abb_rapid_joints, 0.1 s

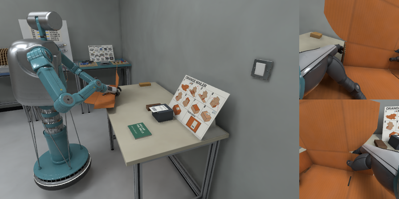R joints 28 37 -47 115 16 -50 86, 489 -80 858, 15 66 -74, 98 -21 1, 0, tips 18 61 117, 20 72 125, 4 72 124. L joints 37 41 -70 84 50 13 64, 511 92 802, 14 -90 -41, -98 -8 -16, 96, tips 16 37 106, 22 -130 107, 4 -130 108. Torso joints 300. Base. Camera 309 -1383 1366, 33 86 -40, 93 -36 1
T_ROB_R: MoveAbsJ [27.6,37.1,-46.7,115.2,16.1,-49.9,86.1], vmax, fine, tool0;
T_ROB_R: g_MoveTo 0.0;
T_ROB_R: Set_thumb [17.5,61.2,117.0];
T_ROB_R: Set_index [20.4,72.4,124.8];
T_ROB_R: Set_middle [3.8,71.8,124.3];
T_ROB_L: MoveAbsJ [36.8,41.2,-69.6,83.6,50.5,13.0,64.3], vmax, fine, tool0;
T_ROB_L: g_MoveTo 96.0;
T_ROB_L: Set_thumb [16.3,36.6,105.9];
T_ROB_L: Set_index [21.5,-129.9,106.9];
T_ROB_L: Set_middle [3.9,-130.2,108.0];
Set_torso [299.9];
Set_base [0.0,0.0,0.0];

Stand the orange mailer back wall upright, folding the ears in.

T_ROB_R: MoveAbsJ [30.2,37.7,-48.1,112.0,21.3,-45.6,82.7], vmax, fine, tool0;
T_ROB_R: Set_thumb [19.3,74.1,108.7];
T_ROB_R: Set_index [20.5,52.0,118.7];
T_ROB_R: Set_middle [4.2,64.5,122.0];
T_ROB_L: MoveAbsJ [34.9,39.3,-68.4,81.1,49.4,15.8,61.8], vmax, fine, tool0;
T_ROB_L: Set_thumb [-0.9,26.9,110.7];
T_ROB_L: Set_index [21.6,-129.9,107.0];
T_ROB_L: Set_middle [3.9,-130.3,107.9];
Set_base [0.1,0.0,0.0];
